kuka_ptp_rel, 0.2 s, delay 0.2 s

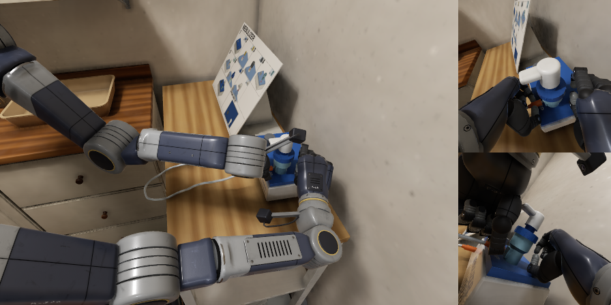R joints 2 50 11 21 94 -70 -109, 684 -33 97, 39 75 -53, 30 44 85, 0, tips 20 42 100, 18 62 107, 6 43 74, -10 40 66, -22 39 60. L joints -38 54 -1 44 -42 -98 122, 596 -15 76, 38 -5 -93, -13 -99 0, 1, tips 17 -35 105, 19 -56 107, 7 -45 62, -10 -43 56, -22 -42 51. Torso joints 594. Base. Camera 369 -379 549, 24 68 -69, 94 -34 -2

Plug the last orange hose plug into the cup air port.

R: PTP_REL {A1 -0.03, A2 -0.11, A3 -0.01, A4 0.24, A5 -0.01, A6 0.02, A7 0.12}
R: GRIP(12.4)
L: PTP_REL {A1 0.19, A2 1.14, A3 0.03, A4 -1.97, A5 0.05, A6 0.79, A7 0.39}
L: GRIP(0.0)
